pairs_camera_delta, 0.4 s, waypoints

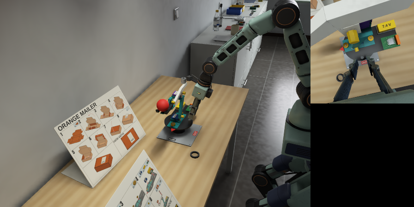R 190 49 1363, -20 78 59, 44 -47 77, 32. Base. Camera 865, -4 -86 -50

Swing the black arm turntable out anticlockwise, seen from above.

position x=-2 y=+4 z=+2 rotation rx=+0.0 ry=+0.0 rz=+0.1 | base forward=+0 left=+0 turn_left=+0.0
